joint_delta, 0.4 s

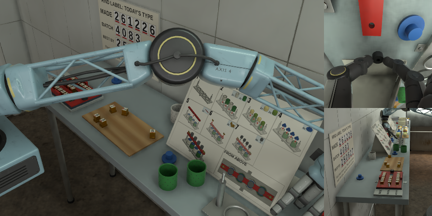R joints 36 74 -34 44 42 86 120, 672 -596 45, -3 32 -95, -100 4 4, 21, tips 0 -23 177, 30 125 156, 0 21 178, -30 125 157. Torso joints 497. Camera -25 -728 735, 59 58 -56, 71 -71 1

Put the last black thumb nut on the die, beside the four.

R480381483670471480434485t500509497i500501500m500487495r500500500
